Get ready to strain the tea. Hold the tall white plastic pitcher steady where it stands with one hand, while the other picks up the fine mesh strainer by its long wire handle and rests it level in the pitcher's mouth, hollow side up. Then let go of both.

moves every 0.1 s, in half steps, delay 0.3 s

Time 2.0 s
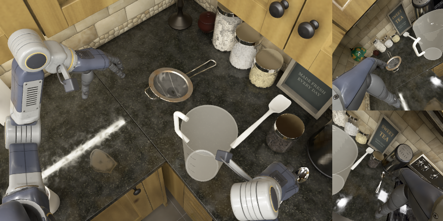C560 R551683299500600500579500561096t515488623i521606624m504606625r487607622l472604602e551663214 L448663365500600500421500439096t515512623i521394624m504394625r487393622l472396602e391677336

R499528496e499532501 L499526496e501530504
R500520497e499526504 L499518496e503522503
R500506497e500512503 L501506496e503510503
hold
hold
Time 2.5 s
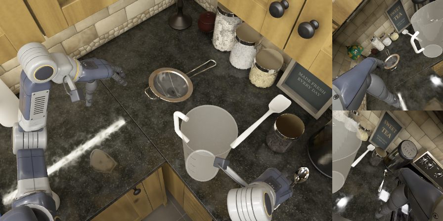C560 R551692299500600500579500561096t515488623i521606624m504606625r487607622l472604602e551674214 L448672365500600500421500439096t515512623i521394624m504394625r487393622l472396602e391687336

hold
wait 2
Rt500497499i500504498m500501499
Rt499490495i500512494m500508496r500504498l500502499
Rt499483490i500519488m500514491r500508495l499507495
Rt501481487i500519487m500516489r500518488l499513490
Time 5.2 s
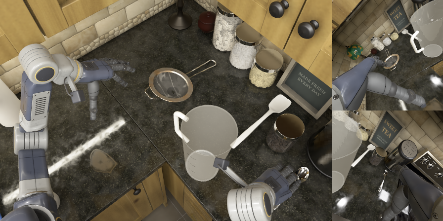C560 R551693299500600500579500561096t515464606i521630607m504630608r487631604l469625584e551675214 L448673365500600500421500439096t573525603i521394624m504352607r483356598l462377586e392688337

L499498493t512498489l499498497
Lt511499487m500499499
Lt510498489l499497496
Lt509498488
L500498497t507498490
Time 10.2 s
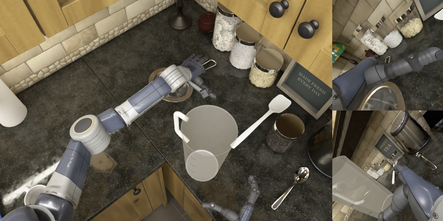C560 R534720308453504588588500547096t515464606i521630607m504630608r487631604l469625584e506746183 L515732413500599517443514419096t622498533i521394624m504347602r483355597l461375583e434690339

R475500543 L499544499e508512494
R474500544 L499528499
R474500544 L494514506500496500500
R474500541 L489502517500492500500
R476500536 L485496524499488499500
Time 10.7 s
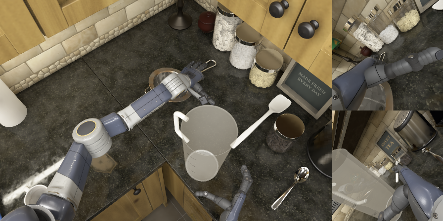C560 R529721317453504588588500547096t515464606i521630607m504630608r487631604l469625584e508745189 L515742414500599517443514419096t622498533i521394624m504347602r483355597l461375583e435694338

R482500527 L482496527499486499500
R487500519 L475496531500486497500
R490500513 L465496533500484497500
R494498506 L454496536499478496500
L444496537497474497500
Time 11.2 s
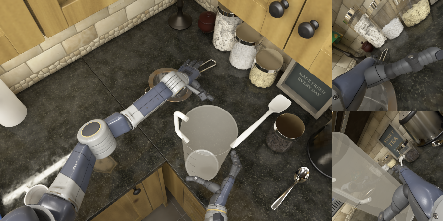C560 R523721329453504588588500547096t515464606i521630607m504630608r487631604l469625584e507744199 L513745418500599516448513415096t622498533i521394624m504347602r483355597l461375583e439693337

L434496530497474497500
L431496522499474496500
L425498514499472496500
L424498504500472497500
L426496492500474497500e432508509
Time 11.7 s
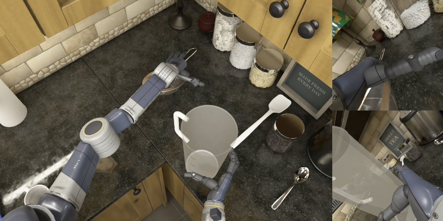C560 R521721331453504588588500547096t515464606i521630607m504630608r487631604l469625584e506744201 L499745430500599513468512406096t622498533i521394624m504347602r483355597l461375583e441691337

L428498482499474496500e428508505
L429498473499474496500e429512501
L433498465499474496500e432514495
L440496455499472496500e438514492
L446496450499472496500
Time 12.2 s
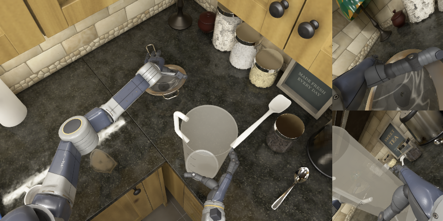C560 R521721331453504588588500547096t515464606i521630607m504630608r487631604l469625584e506744201 L479745431500599512494512401096t622498532i521394624m504347602r483355597l461375583e423693340

L456498448499476496500
L466500452499480496500
L477498458500484497500
L484498465499488499500
L490498473499492499500
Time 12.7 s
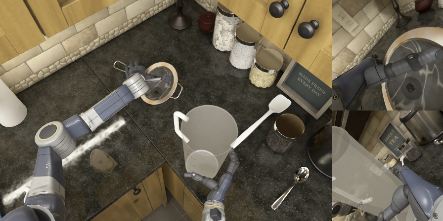C560 R521721331453504588588500547096t515464606i521630607m504630608r487631604l469625584e506744201 L463745420502599512519511403096t622498532i521394624m504347602r483355597l461375583e405698338

L493496482499494499500
L491480494497502497500e490488502
L490460507497510494500e483478503
L487454513496518487500e476484499
L485456516493524482500e472490495
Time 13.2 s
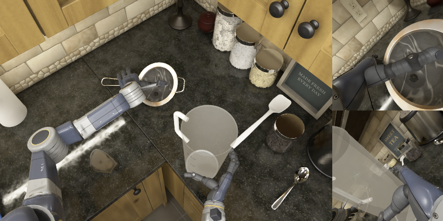C560 R521721331453504588588500547096t515464606i521630607m504630608r487631604l469625584e506744201 L459745412503599512530510405096t622498532i521394624m504347602r483355597l461375583e400701335

L485466516491526480500e473492493
L486474514491526480500
L489480514493528479500
L489484514493528479500
L487488513493526479500
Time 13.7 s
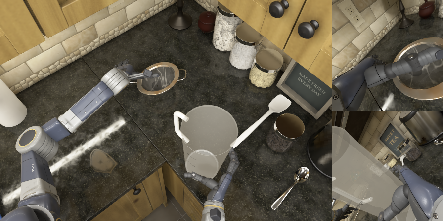C560 R521721331453504588588500547096t515464606i521630607m504630608r487631604l469625584e506744201 L456735415516599504514502401096t622498532i521394624m504347602r483355597l461375583e393697334

L487488513491526480500
L489490511493526482500
L490490510493524482500
L492492509496520484500
L494492506497514489500
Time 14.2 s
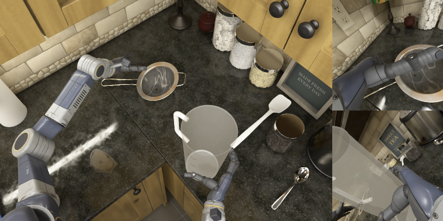C560 R521721331453504588588500547096t515464606i521630607m504630608r487631604l469625584e506744201 L454731419534593490488494401096t622498532i521394624m504347602r483355597l461375583e391698333

hold
L499496499500502500500
hold
hold
hold
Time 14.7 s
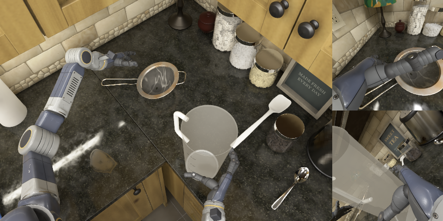C560 R521721331453504588588500547096t515464606i521630607m504630608r487631604l469625584e506744201 L452729422543588479472492404096t622498532i521394624m504347602r483355597l461375583e395697335

Lt498504513m500502502r500501501
Lt483514543i501500500m501511510r500517514l500503504
Lt459520566i502500500m501528519r503569520l507538522
Lt430515568i502500500m502532518r507598488l515575508
Lt415501549m501531513r507580453l516578475
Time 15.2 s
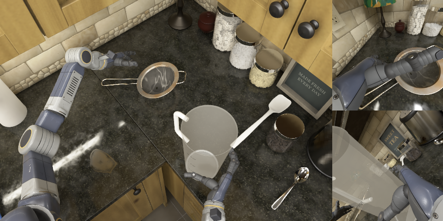C560 R521721331453504588588500547096t515464606i521630607m504630608r487631604l469625584e506744201 L452729422543588479471491405096t622498535i521394624m504347602r483356598l461375583e395696336

Li501500500m501520506r505535450l505547457
Lm500512502l503512470
Lt489498501r500500493l504501490
Lt492499500l502500496
R500500497 L499498496
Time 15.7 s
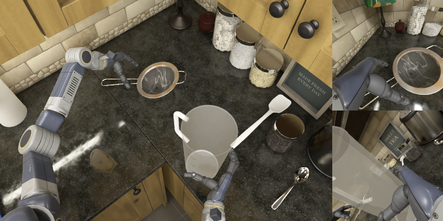C560 R521721331453504588588500547096t515464606i521630607m504630608r487631604l469625584e506744201 L452729422542588479471491405096t530515622i523394624m506388625r490460573l475461572e395696336

Re507488499 Ll501500498e500492500
R500500497e507478496 L500500497l501500499e501486499
Re506472494 Le504484499
Re506470494 Le506484497
Re507464493 Le507480496
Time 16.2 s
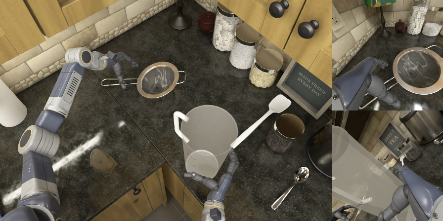C560 R521721331453505588588500547096t515464606i521630607m504630608r487631604l469625584e507743201 L452729422542588479471491405096t515513623i524394624m506394625r490460566l478461560e395696335

Re508460494 Le508480497
Re511458494 Le510478496
Re514456494 L500498494e510478496
Re516454496 Le510476496
Re516456498 Le511474500
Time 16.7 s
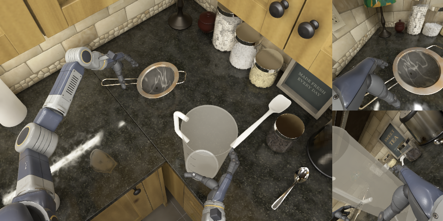C560 R521721331453504588588500547096t515464606i521630607m504630608r487631604l469625584e508734198 L452729422543588479471492405096t515513623i524394624m506394625r490460566l479461560e396691334

Re513462501 Le510478498
R500498497e510470501 Le508482500
Re509478503 L500496497e508486500
Le507490501
hold
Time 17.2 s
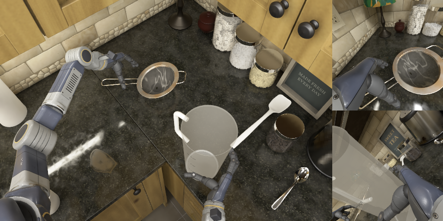C560 R521721331453504588588500547096t515464606i521630607m504630608r487631604l469625584e511723197 L452729422542588479471491405096t515513623i524394624m506394625r490460566l479461560e397685333

hold
hold
R499494499t500506506i500491507m500492507r500492507l502494507 L493502496501492499500t500489502i500512501m500509500
R499492499t500512510i500488510m500488510r500488510l503491510 L486508495503484497500t500486502i500515501m500512500
Ri500488510m500488510r500489509l502491509 L480516495506478497500t500486501i500513500m500512500
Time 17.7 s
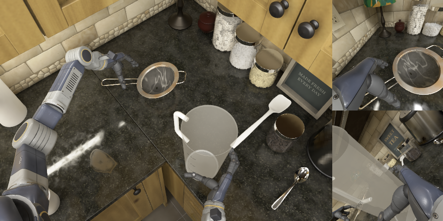C560 R521722331453504588588500547096t515464606i521630607m504630608r487631604l469625584e512720197 L452729422542588479471491405096t515513623i524394624m506394625r490460566l479461560e398683333

Rt501504504i500488508m500487508r500488508l501490509 L482520493507474499500i500511500m500512500
R500496497t501494495m500493504r500493505l500494505 L487522493504476499500i500512500m500512500
Rt500496497i500499500m500501498 L494524494504482499500i500512500m500512500
Rt500501499i500501499m500504497 L499526496t500498498i500512500m500512500
Rt500507505i500498501m500500499r500497502l500497502 L504526496500498500500t500491499i500512500m500512500
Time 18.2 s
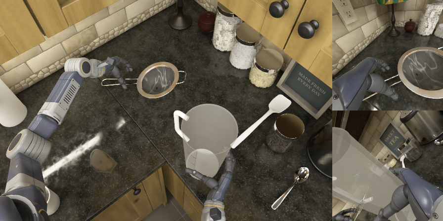C560 R521721332453504588588500547096t515474615i521615619m504615621r487615616l472613596e512720197 L449734422547588491489496401069t515496627i524414625m506410625r490460566l479461560e392689328

Rt500507505i500496502 L506520497t500489500i500511500m500512500
Rt500503502i500497501r500498501 L507516496t500488500i500505500m500511500
Rt500504501i500496502m500497502r500497502l500497502 L506510497t500488500i500504500m500505500
Rt500506502i500495502m500496503r500496502l500497502 L503506497t500489500m500504500
Rt500507503 Lt500496500i500501500m500501500
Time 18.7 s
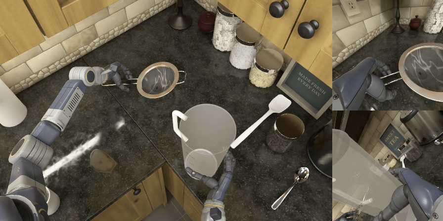C560 R521721332453504588588500547096t515477617i521612620m504614619r487611620l472608599e512720197 L449740422548588494495496400041t515487624i524432625m506429625r490460566l479461560e393693325

Rt500507503i500493503m500496502r500497501l500498502 Lt500497499i500503499m500504499r500500499l500499499
Ri500492503m500496501r500496501 Lt500497500i500501500m500501500r499500500l500499500
Ri500491504m500496502l500498501 Lt500498500i500501500m500501500r500500501
Lt500494499i500502499m500502499r500500499l500500499
Rm500497501r500497501 Lt500499500i500499500m500499500r501500500l500501500
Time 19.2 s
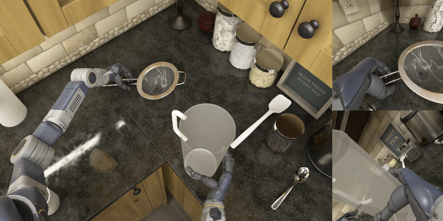C560 R521721332453504588588500547096t516480618i521611621m504611622r487609621l472605602e512720197 L450742422548588494495496400027t515477624i524435625m506435625r490460566l479461560e394694325

Lt500496500i500501500m500501500r500500499l500500499
Lt500500501i500498501m500498501r500500501l500500501
Lt500498500i500501500m500501500l501500500
Lt500501500i500499500m500499500
Li500499500m500499500
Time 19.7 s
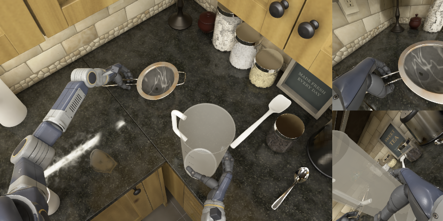C560 R521721332453504588588500547096t516480619i521610622m504610623r487608621l472603603e512720197 L450742422548588494495496400020t515472624i524436625m506436625r490460565l478461559e394694325

hold
hold
hold
hold
Lt500499500m500501500
Lt500495500i500505500m500505500
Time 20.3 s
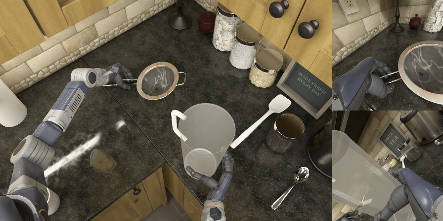C560 R521721332453504588588500547096t516480619i521610622m504610623r487608621l472603603e512720197 L450742422548588494495496400022t515472624i524435625m506435625r490460566l479461559e394694325

Rt498506501r501497501
Lt500496500i500505500m500505500
Lt500501500i500501500m500505500
Lm500505500
Li500499500m500505500
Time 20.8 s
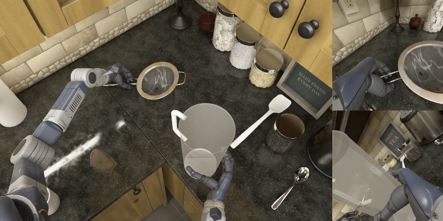C560 R521721332453504588588500547096t516480619i521610622m504610623r487608621l472603603e512720197 L450742422548588494495496400015t515469624i524438625m506439625r490460566l479461559e394694325

Lm500505500
Lm500505500
Lt500496499i499503499m500501499r500500499
Lt500494499i499504499m500500499r500500497l500500498
Rt499505501i499493502r500496501
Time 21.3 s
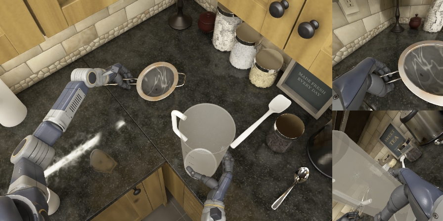C560 R521721332453504588588500547096t515480618i521610622m504610623r488608621l472603603e512720197 L450742422548588494495496400012t515470624i524439626m506446625r490460566l479461559e394694325

Lr500500497l500500497
L501496496t500498500i500502500
L501494496500500497500i500503500m500501500r500499498l500499498
L500488497
L497478497500500494500t501497499i500504499
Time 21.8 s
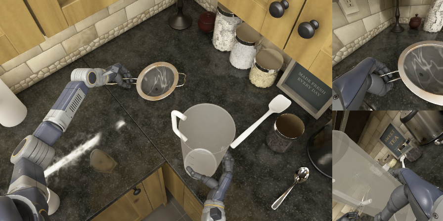C560 R521721332453504588588500547096t515480618i521610622m504610623r488607621l472603603e512720197 L450742422548588494495496400007t515466624i523441625m506447625r490460563l479461557e394694325

L499466496e490488504
L500460497501500496500
L499458499499500496500
L500462497499500496500
L500474497500500497500
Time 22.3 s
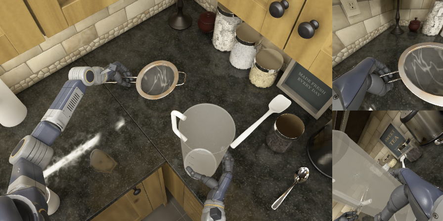C560 R521721332453504588588500547096t515480618i521610622m504610623r487607621l472603603e512720197 L450738421550586494494496400007t515467624i524441626m506448625r490459561l479460555e392693325

L499488496
Rt500506502r500496501
hold
hold
L507486493501498499500
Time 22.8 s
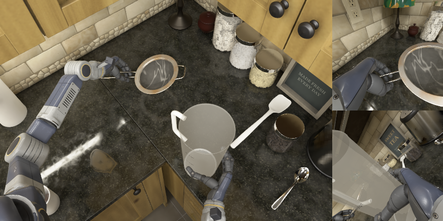C560 R521721332453504588588500547096t515480618i521610622m504610623r487607621l472603603e512720197 L450731422552585493494496400007t515467624i524442625m506448625r490459561l479460555e391691326

L520468488
L531448483501496499500
L541432478503494500500e492480509
L548424474503494500500
L556416471506492500500
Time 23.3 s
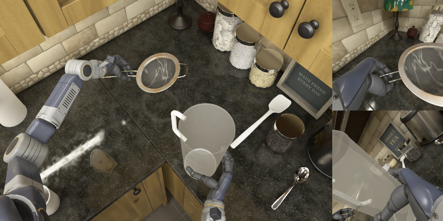C560 R521721332453504588588500547096t515480618i521610622m504610623r487607621l472603603e512720197 L452728421553585494495496400007t515467624i524442625m506448625r490459561l479460555e390691326

L560414467506492500500
L560412467504494499500e512468523
L559412465504496499500e516462527
L560414464504498501500e523460528
L562416460504500501500e529460528
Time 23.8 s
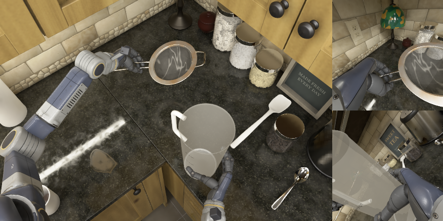C560 R521721332453504588588500547096t515480618i521610622m504610623r487607621l472603603e512720197 L467705414553585502502501400007t515467624i524442625m506448625r490459561l479460555e389685328

L560416458503502503500t502496500m500501500r500500499e531454528
L559418454503504503500e534450528
L559418451501508504500
L556420446501512504500
L555422441500514506500
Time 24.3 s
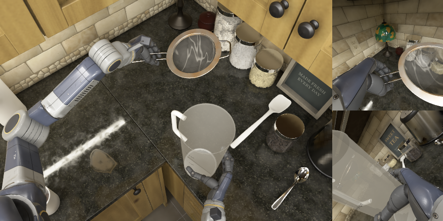C560 R521721332453504588588500547096t515480618i521610622m504610623r487607621l472603603e512720197 L484683404551586505503504400007t515467624i524442625m506448625r490459561l479460555e395674336

L549430433499520507500e536446515
Rt498506502i500494502m500498500 L542434426499526510500
L530444423499532510500
L518458422496536510500
L503474425496536510500
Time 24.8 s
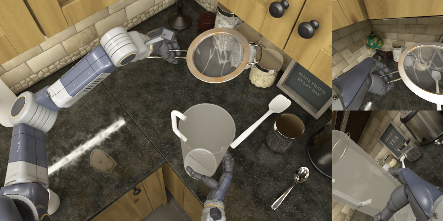C560 R521721332453504588588500547096t515480618i521610622m504610623r487607621l472603603e512720197 L498663388546589499489504401007t516467625i524441625m506449625r490459561l479460555e405660341

L494486429496536510500e497492500
L485494438494534509500e490496499
L481500445496530507500e490500499
L480506452496526507500
L483506461497520506500
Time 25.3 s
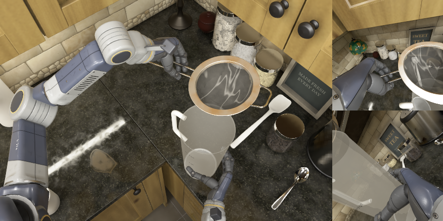C560 R521721332453504588588500547096t515480618i521610622m504610623r487607621l472603603e512720197 L500655369535592484460500408007t516467625i524441625m506449625r490459561l479460555e408654342

L488514475499514504500
L493530487501506507500
L497544494503502511500
L500552497506500514500
L501552496507500513500
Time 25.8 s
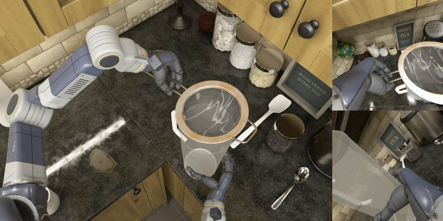C560 R521721332453504588588500547096t515480618i521610622m504610623r487607621l472603603e512720197 L495657358525594475441495419007t516467625i524441625m506449625r490459561l479460555e404656341

L501542496e494512497
L500530497
L499522499
L499516496
L500510497
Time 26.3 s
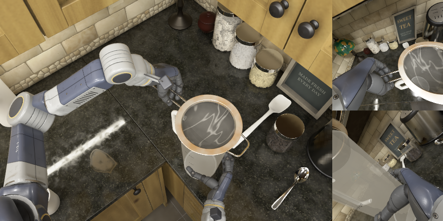C560 R521721332453504588588500547096t515480618i521610622m504610623r487607621l472603603e512720197 L495671358516597479441492419007t516467625i524441625m506449625r490459561l479460555e404660341

L500504497
L500500497
hold
hold
Lt500497499i499502500
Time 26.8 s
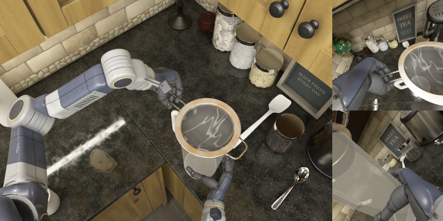C560 R521721332453504588588500547096t515480618i521610622m504610623r487607621l472603603e512720197 L495675358516597479441492419007t516467625i524441625m506449625r490459561l479460555e403663340

Lt500499500i500501500
Lt500501500i500499500m500499500
Lt500502500i500498499m500497500
Lt500503500i500497500m500496500
Lt500504500i500495500m500494500
Lt500511500i500488500m500483501r500500502l500500502
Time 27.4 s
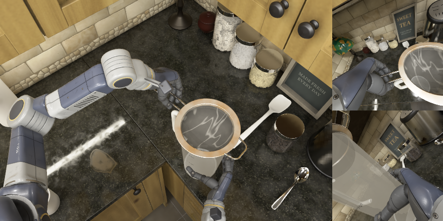C560 R521721332453504588588500547096t515480618i521610622m504610623r487607621l472603603e512720197 L495675358516597479441492419009t516468625i524441626m506449625r490459561l479460555e403663340

Lt500514500i500485500m500482501r500500504
Lt500510499m500483500r500500504
Ll500500502
Lm500495500r500500502
Rt499505502
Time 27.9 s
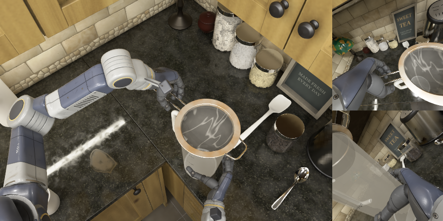C560 R521721332453504588588500547096t515480618i521610622m504610623r487607621l472603603e512720197 L495675358516597479441492419033t515479625i524428626m506432626r490459562l478460557e403663340

hold
L499490496l500501501
L497476497
L497460500
L496452501l501500500
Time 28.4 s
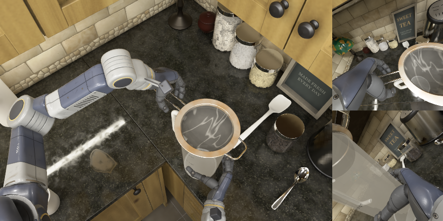C560 R521721332453504588588500547096t515479619i521610622m504610623r487607621l472603603e512720197 L495675358516597479441492419046t515483624i524423626m506423625r490459566l478460558e403663340

L496450501
L497458500
L499476499
L499492499
hold
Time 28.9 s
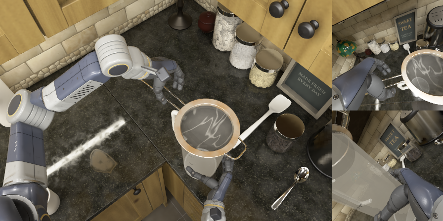C560 R521721332453504588588500547096t515479619i521610622m504610623r487607621l472603603e512720197 L494664359516597479441492419046t515484624i524423626m506423625r490459566l479461559e405657341

hold
Rt500503501i500496501r500497501l500500501 L486498489e486496497
Rt500501500i500499500m500499500r500499500 L473498479
Rt500499499i500501499m500501499r500501499l500501499 L460498472
Rt500498499i500503499m500503499r500503499l500503498 L453498468
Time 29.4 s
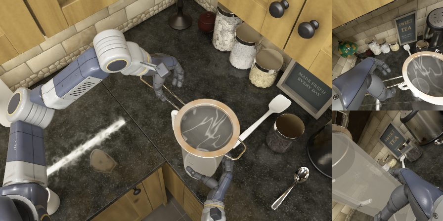C560 R521721332453504588588500547096t515479619i521610622m504610623r487607621l472603603e512720197 L494662359516596479441492419046t515484624i524423626m506423625r490459566l479461559e405655341

Rt500497498i500504498m500504498r500504498l500504497 L450496468
Rt504495498i500505497m500506497r500505497l500506496 L450498468
Rt500491494i500513490m500510492r500517488l499514488 L452496467e463506486
R500498494t496489490i500511491m500513490r500519485l498516486 L452496467e462504485
R510496479t496491492i500512490 L456496471
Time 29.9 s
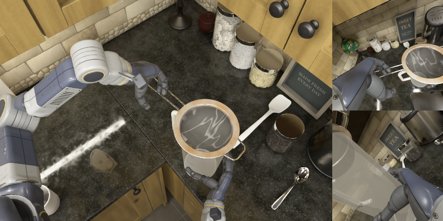C560 R521721332453504588588500547096t516476617i521613620m504613621r487611620l472606601e512720197 L482662353516597480441493419046t515484624i524423626m506423625r490459566l479461559e396658339

R521496459t500496494m500509493l499506493 L464498476
R532496442m500505496l499503496 L477498480e482498490
R537496430t501500499 L484498485e479492490
R540496425l500501499 Le489492494
R539496426
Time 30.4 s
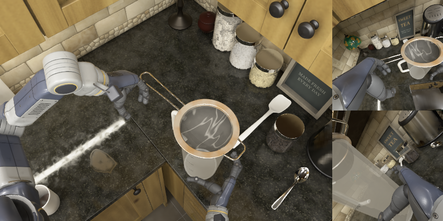C560 R524720326453505588588500547096t515464606i521629608m504629609r487630604l470623586e514720193 L470662346516596480441493419046t515484624i524423626m506423625r490459566l479461559e386660335

R533496435
R526496447
R518496462
R512498473
R507498484
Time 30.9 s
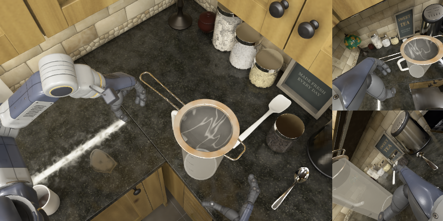C560 R534719308453504588588500547096t515464606i521629607m504630608r487630604l469625584e524714175 L469662345516597479441492419046t515484624i524423626m506423625r490459566l479461559e383659334

hold
hold
hold
hold
hold
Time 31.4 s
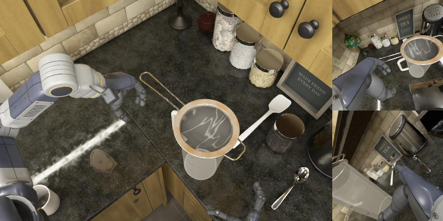C560 R537719303453504588588500547096t515464606i521629607m504630608r487630604l469625584e528709169 L469662345516597479441492419046t515484624i524423626m506423625r490459566l479461559e383659334

hold
hold
hold
hold
hold
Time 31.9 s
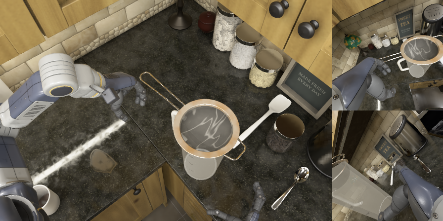C560 R537719303453504588588500547096t515464606i521629607m504630608r487630604l469625584e528709170 L469662345516597479441492419046t515484624i524423626m506423625r490459566l479461559e383659334

hold
